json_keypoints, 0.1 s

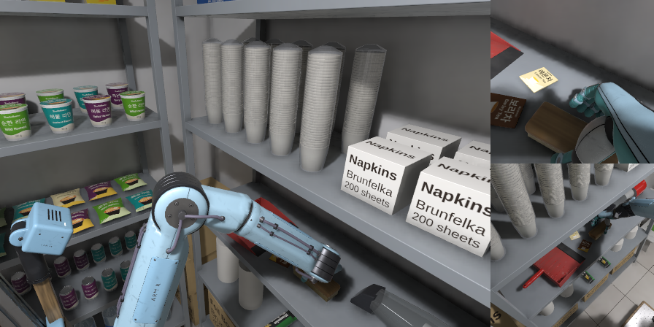R 811 -89 47, 2 36 -93, 99 10 7, 74, tips 15 2 124, 21 91 125, 4 92 125, -12 90 122, -27 91 109. Camera 229 -498 741, 54 72 -43, 80 -60 1
{"arm": {"points": [807.9, -132.2, 158.6, 764.2, -93.3, 43.8, 857.5, -83.9, 49.9], "thumb": [15.1, 2.2, 124.4], "index": [21.2, 90.9, 125.4], "middle": [4.0, 91.5, 125.0], "ring": [-12.3, 90.2, 121.7], "little": [-27.2, 91.0, 108.5]}}

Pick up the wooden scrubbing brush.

{"arm": {"points": [809.2, -132.9, 147.3, 767.6, -93.8, 32.6, 857.0, -84.9, 38.5], "thumb": [15.0, 5.4, 124.5], "index": [21.2, 88.9, 125.9], "middle": [4.0, 89.8, 125.4], "ring": [-12.4, 88.5, 121.8], "little": [-27.3, 91.0, 108.6]}}
